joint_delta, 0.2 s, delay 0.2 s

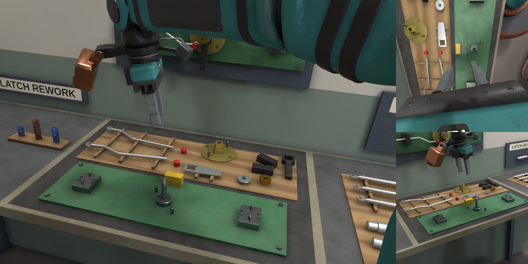R joints -50 -2 98 -8 90 -52, 438 407 196, 4 -18 -98, -98 -22 0, 41. Camera -164 187 480, 87 18 -45, 23 -97 5

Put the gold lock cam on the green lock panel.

R550491537437408137500
